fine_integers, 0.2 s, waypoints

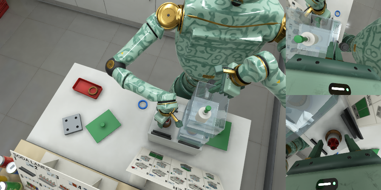R 410 -193 946, 4 7 -100, 83 -55 0, 70. L 339 -38 1178, -6 -39 -92, -99 17 -1, 3. Base. Camera 719 -231 1869, -42 -9 -90, -15 99 -3
40980,-19271,94552,-27315,-14654,-1006,7025,33918,-3777,117806,18086,-21534,3789,268,0,0,0

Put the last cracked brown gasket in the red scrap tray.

40964,-19303,92819,-27246,-14723,-941,7025,33962,-3819,117949,18080,-21567,3866,0,-2,0,-3
